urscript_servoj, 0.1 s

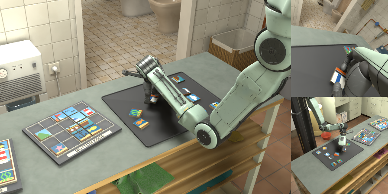R joints 15 16 98 -33 -96 56, 581 -240 20, 0 0 -100, 17 -99 0, 25, tips 22 25 129, 22 86 130, 8 53 86, -13 48 76. Torso joints 625. Base. Camera -22 860 891, 41 -71 -57, -85 -52 4
servoj([0.2590, 0.2864, 1.7182, -0.5834, -1.6799, 0.9796])
rq_move(200)
set_thumb([0.022, 0.025, 0.129])
set_index([0.022, 0.086, 0.130])
set_middle([0.008, 0.053, 0.086])
set_ring([-0.013, 0.048, 0.076])
set_torso([0.625])
set_base([0.000, 0.000, 0.0000])

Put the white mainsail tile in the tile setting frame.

servoj([0.2559, 0.2861, 1.7707, -0.5597, -1.6875, 0.8938])
rq_move(233)
set_thumb([0.022, 0.034, 0.127])
set_index([0.023, 0.077, 0.128])
set_middle([0.008, 0.053, 0.082])
set_ring([-0.013, 0.048, 0.074])
set_base([0.000, 0.000, -0.0002])
